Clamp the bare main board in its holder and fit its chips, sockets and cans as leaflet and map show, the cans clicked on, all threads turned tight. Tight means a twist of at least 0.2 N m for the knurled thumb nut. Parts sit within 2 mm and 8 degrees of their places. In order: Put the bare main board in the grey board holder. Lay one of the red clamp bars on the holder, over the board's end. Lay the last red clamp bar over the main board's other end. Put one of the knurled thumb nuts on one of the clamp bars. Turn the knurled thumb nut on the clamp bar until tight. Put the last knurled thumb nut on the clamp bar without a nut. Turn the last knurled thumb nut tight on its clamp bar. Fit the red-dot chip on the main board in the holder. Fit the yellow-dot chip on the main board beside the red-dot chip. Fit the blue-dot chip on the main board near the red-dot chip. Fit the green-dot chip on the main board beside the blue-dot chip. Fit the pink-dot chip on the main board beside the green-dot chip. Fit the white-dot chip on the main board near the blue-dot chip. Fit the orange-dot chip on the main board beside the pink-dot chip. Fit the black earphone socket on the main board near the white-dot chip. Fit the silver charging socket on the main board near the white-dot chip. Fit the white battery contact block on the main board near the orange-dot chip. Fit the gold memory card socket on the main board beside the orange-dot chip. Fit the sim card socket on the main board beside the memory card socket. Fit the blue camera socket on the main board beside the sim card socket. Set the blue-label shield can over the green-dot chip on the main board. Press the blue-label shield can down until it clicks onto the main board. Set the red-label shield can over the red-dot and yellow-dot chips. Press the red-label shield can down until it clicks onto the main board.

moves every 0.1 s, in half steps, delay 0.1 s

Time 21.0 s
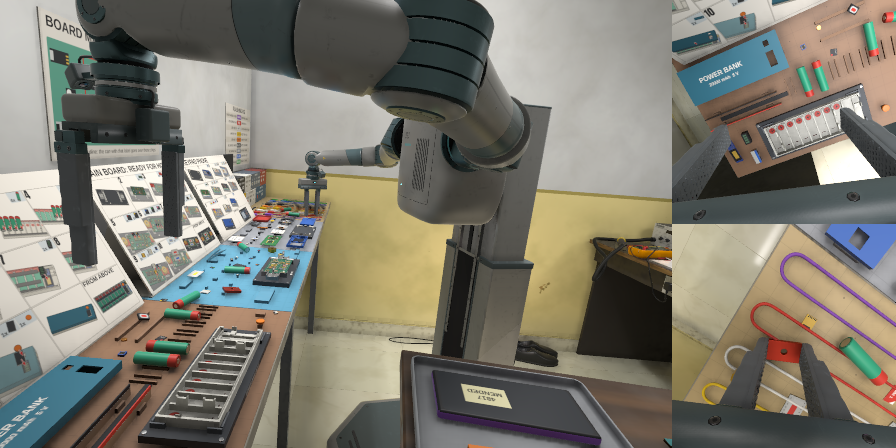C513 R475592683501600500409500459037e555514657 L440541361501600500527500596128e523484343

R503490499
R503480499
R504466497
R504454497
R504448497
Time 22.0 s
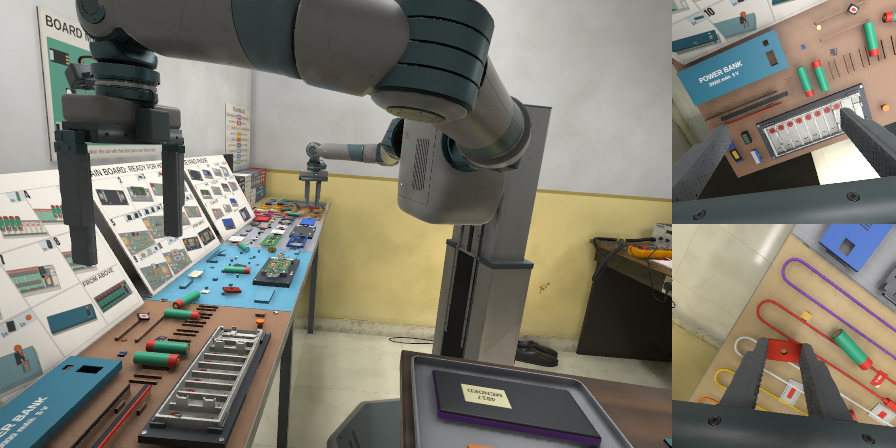C513 R475582683500600500409500459037e556512657 L440541361501600500527500596128e523484343

hold
R503482490500496500500e498506499
R500470478497490501500
R495464448497484501500
R490468419500480500500
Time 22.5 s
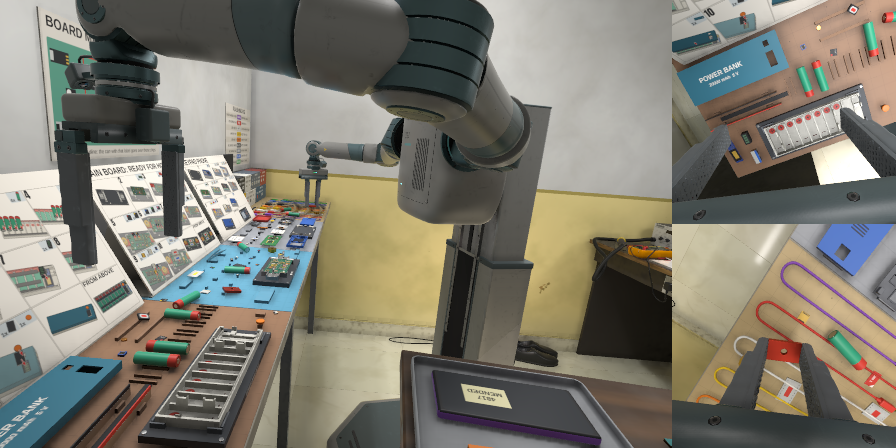C513 R475580681500600500410500457037e556513657 L440541361501600500527500596128e523484343

R486478385500478500500e500500500
R483486361500476500500e496502500
R482492345498476499500e488500501
R480496340498476499500e477498502
R479496337498476499500e461490503
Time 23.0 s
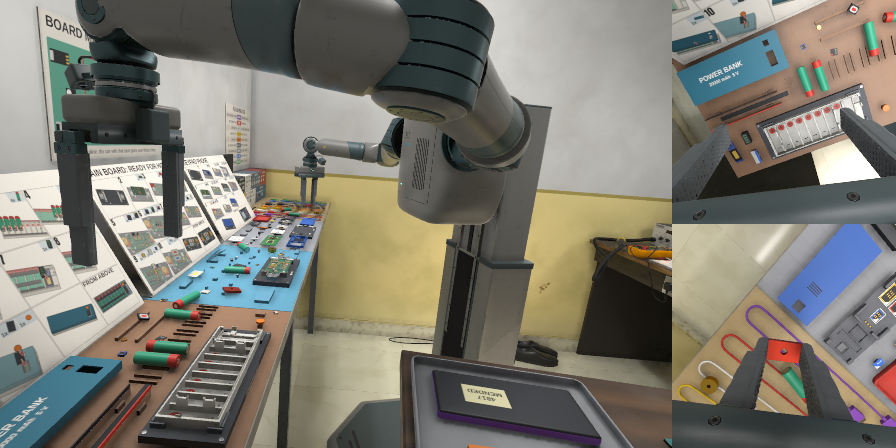C513 R471576659500600501417500444037e557513657 L440541361501600500527500596128e523484343

R480498335497476501500e452484502
R480498335497476501500e443478502
R481498334497474501500e426470501
R480498335497474501500e411464498
R480498335496474498500e397458495
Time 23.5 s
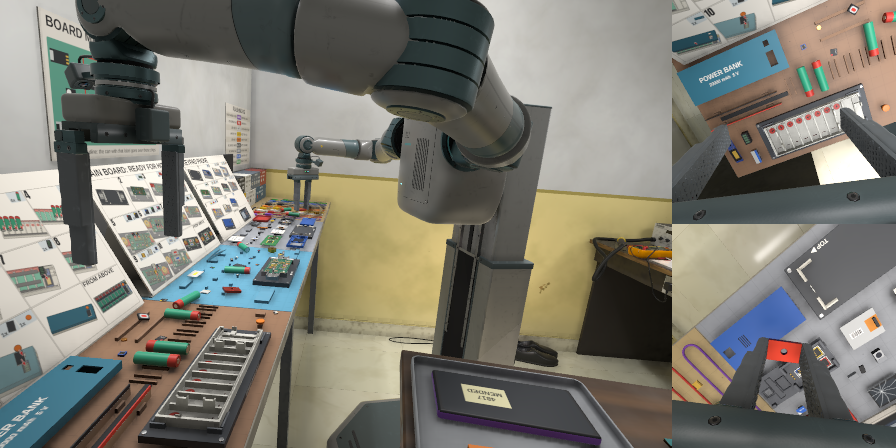C513 R468576631500600501426500433037e549510657 L440541361501600500527500596128e523484343

R480498335496476498500e385456489
R480498335498476499500
R480498335498476499500
R480498335497476501500
R480498335497476501500e344442446
